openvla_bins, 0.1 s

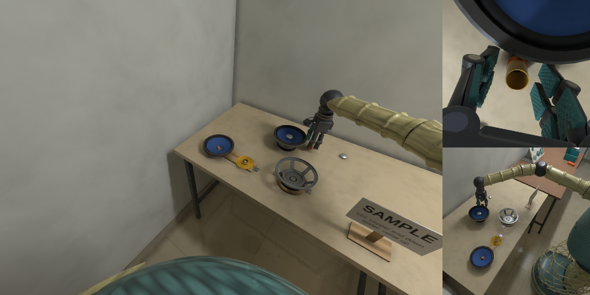R 461 -29 914, 0 73 69, 19 -67 72, 53. Base. Camera 652, 0 -73 -68

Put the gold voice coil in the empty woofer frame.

128 128 128 128 128 128 29 128 128 128
